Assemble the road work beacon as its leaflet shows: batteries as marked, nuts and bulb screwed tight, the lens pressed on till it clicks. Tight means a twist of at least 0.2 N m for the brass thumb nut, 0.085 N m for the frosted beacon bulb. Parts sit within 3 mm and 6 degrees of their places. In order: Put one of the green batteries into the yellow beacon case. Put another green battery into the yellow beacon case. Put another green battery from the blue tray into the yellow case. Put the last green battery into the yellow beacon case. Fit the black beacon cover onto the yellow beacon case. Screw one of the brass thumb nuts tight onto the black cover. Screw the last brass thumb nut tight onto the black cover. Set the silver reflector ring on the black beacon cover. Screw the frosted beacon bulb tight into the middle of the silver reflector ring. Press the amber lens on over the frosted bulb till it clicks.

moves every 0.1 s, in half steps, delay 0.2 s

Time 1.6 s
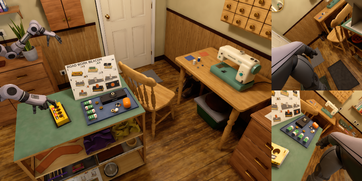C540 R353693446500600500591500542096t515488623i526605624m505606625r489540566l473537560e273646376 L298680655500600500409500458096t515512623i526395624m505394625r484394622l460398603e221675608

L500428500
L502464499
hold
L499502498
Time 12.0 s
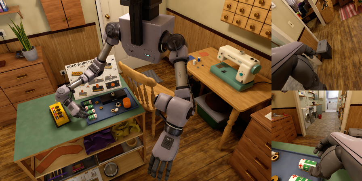C540 R400744480561576520541491409039t515520625i523573626m505573626r489540566l473537560e416691543 L516663342500600500557500582096t515512623i526395624m505394625r484394622l460398603e555669416

hold
R500502500
R502518501
R507536502
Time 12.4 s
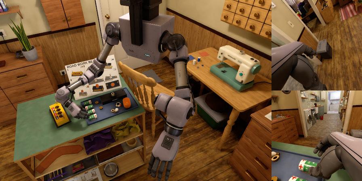C540 R399744480561576520541491409039t515520625i523574626m505574625r489540566l473538560e416690542 L516663342500600500557500582096t515512623i526395624m505394625r484394622l460398603e555669416

R509542502
R507540504
R505530503
R504520501t500503500i500498500m500498500
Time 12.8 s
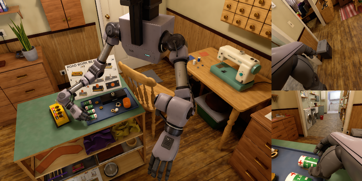C540 R401752481561576521541491409039t515520625i523574626m505574625r489540566l473538560e417691539 L516663342500600500557500582096t515512623i526395624m505394625r484394622l460398603e555669416

R502510499502502501500t500506500i499494500m500495500
Rt500506500m500495500
Rt500505500i499494500m500495500
Rt500501500i500499500m500498500
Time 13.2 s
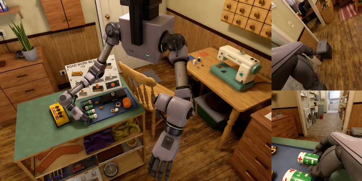C540 R402755481561576521541492409030t515524625i522570626m505570625r489540566l473538560e418691538 L516663342500600500557500582096t515512623i526395624m505394625r484394622l460398603e555669416

Rt500508498i500495499m500497499r500500499l500500499
Rt501517495i499491497m500493497r500500497l500500497
Rt502522493i499488497m500490496
Rr500500497l500500497
R500500500498498501500t502521494i499488497m500490497r500500497l500500498
Rr500500497l500500498
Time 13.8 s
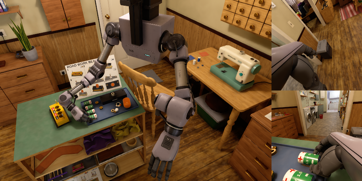C540 R402755481561576521541492409026t515527624i522568626m505569625r489540564l473538557e418691538 L516663342500600500557500582096t515512623i526395624m505394625r484394622l460398603e555669416

Rr500500497l500500498
hold
R500498500m500490496r500501497l500501498
R500482500
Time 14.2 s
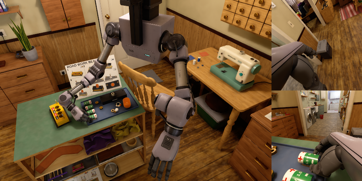C540 R402755481561577521541492409026t515527624i522568626m505569625r489540560l473538554e418691538 L516663342500600500557500582096t515512623i526395624m505394625r484394622l460398603e555669416

R498462501
R494444502503504503500r500501498l500501498
R490438501506506509500
R484432502508510514500
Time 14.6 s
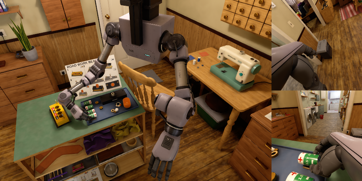C540 R401748481560577521541493409026t515527624i522568626m505568625r488541557l473539553e418692543 L516663342500600500557500582096t515512623i526395624m505394625r484394622l460398603e555669416

R478430502511512520500
R472434503513514526500
R468442504513516527500
R466452505514518529500
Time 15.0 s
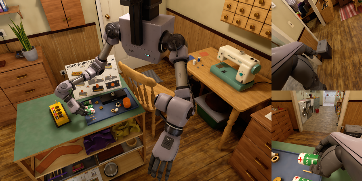C540 R396734482550584522533506406026t515527624i522568626m505568625r488542556l472539551e417691552 L516663342500600500557500582096t515512623i526395624m505394625r484394622l460398603e555669416

R462460506512518532500
R460470504511516532500
R458476505511514532500
R456480505509514533500
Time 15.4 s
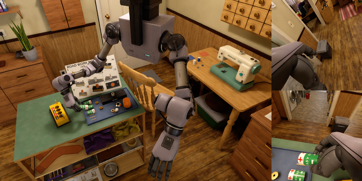C540 R388726483533591525518520404026t515527624i522568626m505568625r488542556l472539551e415690556 L516663342500600500557500582096t515512623i526395624m505394625r484394622l460398603e555669416

R454482506507514533500
R454482508505514534500
R454482506505514536500
R456484505503512536500
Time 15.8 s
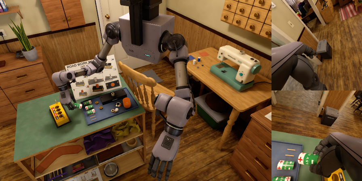C540 R378722484514595527502527404026t515527624i522568626m505568625r488542556l472539551e416690556 L516663342500600500557500582096t515512623i526395624m505394625r484394622l460398603e555669416

R457486503501510537500
R456488505501510537500
R457490503501508537500
R457492501499508537500
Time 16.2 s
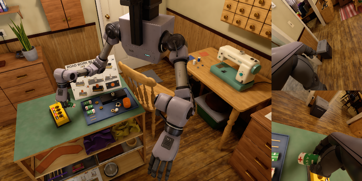C540 R368719485491596528487527405026t515527624i522568626m505568625r488542556l472539551e419692555 L516663342500600500557500582096t515512623i526395624m505394625r484394622l460398603e555669416

R459492500498506538500
R463496499498504538500
R467498498498504540500
R472506495496504540500
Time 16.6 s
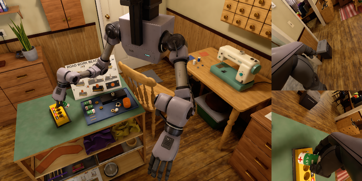C540 R358717486468591528476520405026t515527624i522568626m505568625r488542556l472539551e425695554 L516663342500600500557500582096t515512623i526395624m505394625r484394622l460398603e555669416

R474514494496502538500t503522494r500501500l500501499
R478528493496498538500
R481540492496498538500
R490552492497498534500
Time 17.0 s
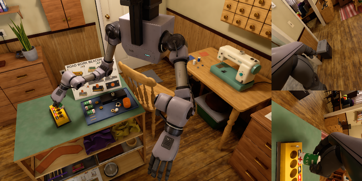C540 R351719484444579526470509405026t515527625i522568626m505568625r488543556l472540551e434699554 L516663342500600500557500582096t515512623i526395624m505394625r484394622l460398603e555669416

R494558491497496528500
R496560493497496521500
R497556497497496513500
R499536498500498506500
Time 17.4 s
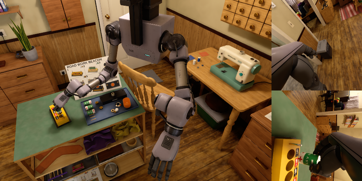C540 R349730483429567523470501405026t516527625i522568626m505568625r488543556l472540550e443701554 L516663342500600500557500582096t515512623i526395624m505394625r484394622l460398603e555669416

R500514500
hold
hold
R504504501498500499500
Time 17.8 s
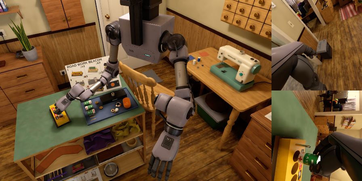C540 R349734483427565522471500404026t516527625i522568626m505568625r488543556l472540550e444701554 L516663342500600500557500582096t515512623i526395624m505394625r484394622l460398603e555669416

R506506500497500497500
R504510501
R502510499
hold
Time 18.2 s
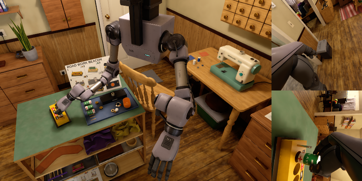C540 R349736483428566521471499404026t516527625i522568626m505568625r488543556l472540550e445701554 L516663342500600500557500582096t515512623i526395624m505394625r484394622l460398603e555669416

hold
hold
R498500501
R498502501
R499506498
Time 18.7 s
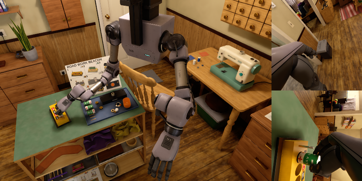C540 R350737483428566522471499404026t516527625i522568626m505568625r488543556l472540550e445701554 L516663342500600500557500582096t515512623i526395624m505394625r484394622l460398603e555669416

R499508498
R500514500
R500520500
R500522500
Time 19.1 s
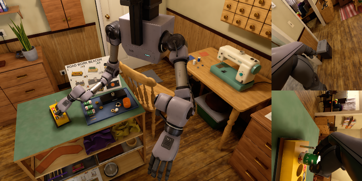C540 R349739483428566522471499404026t516527625i522568626m505568625r488543556l472540550e445701554 L516663342500600500557500582096t515512623i526395624m505394625r484394622l460398603e555669416

R500524500
R500522500
R500522500
R500514500
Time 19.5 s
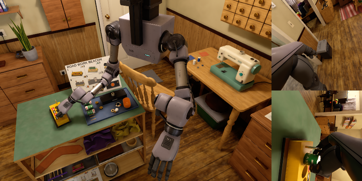C540 R349744483428566522471499404026t516527625i522568626m505568625r488543556l472540550e445701553 L516663342500600500557500582096t515512623i526395624m505394625r484394622l460398603e555669416

hold
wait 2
Rt501511497i500494499m500495499
Rt500499500i500499500m500499500
Ri500501500m500501500
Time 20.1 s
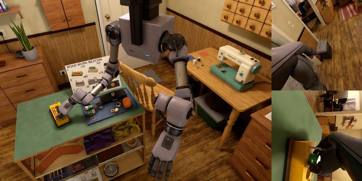C540 R349745483428566521471499404026t516527625i522568626m505568625r488543556l472540550e445701553 L516663342500600500557500582096t515512623i526395624m505394625r484394622l460398603e555669416

hold
Rt500500499i500501500m500501500
R500496500t500499500i500501500m500501500
R502472499t500495500i500505500m500505500
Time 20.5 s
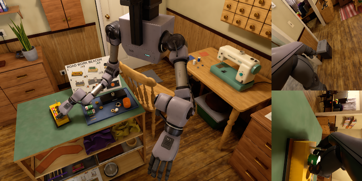C540 R349745483428566521471499404030t516524625i522569626m505570625r488543556l472540550e445701553 L516663342500600500557500582096t515512623i526395624m505394625r484394622l460398603e555669416

R506446500500498500500t500493500i501506500m500507500r500498505l500499504
R516426504502494499500t500495500i500504500m500505500r500499505l501498506
R525422508502490499500t500498500m500501500r500499505l501498506
R541420514502486499500r500499505l500499504
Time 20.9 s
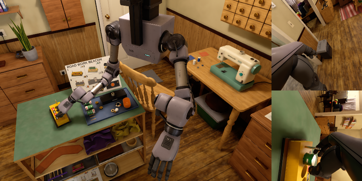C540 R350738483428566521472499404041t516519625i523575626m505576625r488541559l472539553e446701555 L516663342500600500557500582096t515512623i526395624m505394625r484394622l460398603e555669416

R555420519502482499500r500499505l500500503
R572426522504476499500l500500502
R583440526504472501500
R593462529504468501500
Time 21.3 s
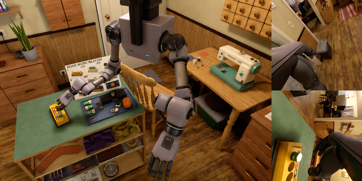C540 R360721486426566513483501401042t516518625i523575626m505575625r489540565l473538558e450701565 L516663342500600500557500582096t515512623i526395624m505394625r484394622l460398603e555669416

R601484531504466501500
R599508532504466501500
R599530532504466501500
R591550530504468501500
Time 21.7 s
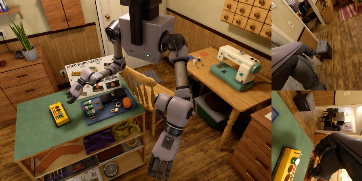C540 R379714491424565498506504400042t516518625i523575626m505575625r489540566l473538559e464697578 L516663342500600500557500582096t515512623i526395624m505394625r484394622l460398603e555669416

R583566526504470501500
R574582524502474499500
R563590521502478499500
R555596519502480499500
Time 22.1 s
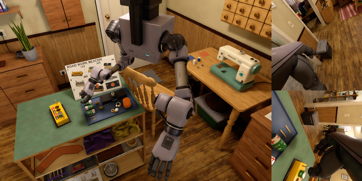C540 R398725496425564483528508404042t516518625i523575626m505575625r489540566l473538559e480691587 L516663342500600500557500582096t515512623i526395624m505394625r484394622l460398603e555669416

R548592516502482501500
R530562513
hold
R500504500
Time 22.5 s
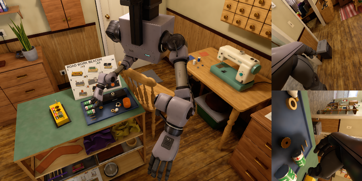C540 R409744500427564474541509409042t516518625i523575626m505575625r489540566l473538559e486688589 L516663342500600500557500582096t515512623i526395624m505394625r484394622l460398603e555669416

hold
R499502498
R495516497499498498500
R491534496
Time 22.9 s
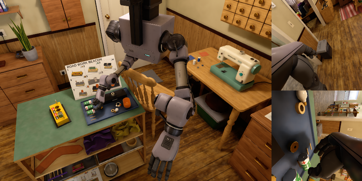C540 R409745500428564474541509409042t516518625i523575626m505575625r489540566l473538559e486688589 L516663342500600500557500582096t515512623i526395624m505394625r484394622l460398603e555669416

R487542497
R488540495
R493532496
R495522497t499502500i500496500m500498500
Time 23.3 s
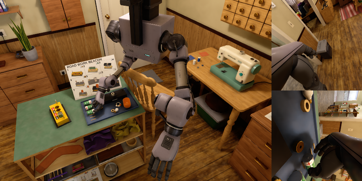C540 R407752499428564473542509410042t516518625i523575626m505575625r489540566l473538559e482690588 L516663342500600500557500582096t515512623i526395624m505394625r484394622l460398603e555669416

R498510499499500498500t499506500i499493500m500495500
R500504500498500499500i499493500m500495500
Rt500505500i499493500m500495500
R501500502502500499500t500505500i499493500m500495500
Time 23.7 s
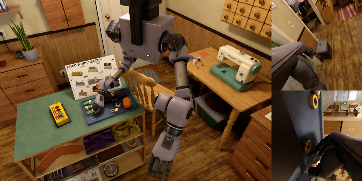C540 R406755498429565473542508410034t515522625i523570626m505572625r489540566l473538559e480691587 L516663342500600500557500582096t515512623i526395624m505394625r484394622l460398603e555669416

R500500500502500499500t501500500i500498499m500495500
Rm500495500
Rt501507498i499493498m500498499
Rt501517496i499489498m500496498r500500498l500500499
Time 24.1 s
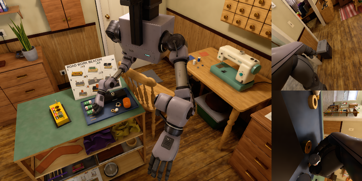C540 R407756498429565473542508409029t515523625i522567626m505567626r489540566l473538559e480691587 L516663342500600500557500582096t515512623i526395624m505394625r484394622l460398603e555669416

Rt502524494i499486497m500492497r500500497l500500497
Rt502524493i499485496m500491496
Rr500500497
Rr500500497l500500498
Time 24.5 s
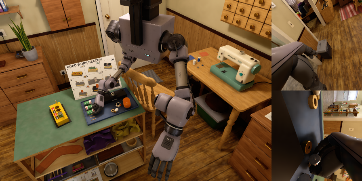C540 R407756498429565473542508409026t514525624i522566626m505567625r489540564l473538557e480691587 L516663342500600500557500582096t515512623i526395624m505394625r484394622l460398603e555669416

Rl500500498
Rr500500497l500500498
R498500501l500501498
R496500501
Rr500501498l500501498
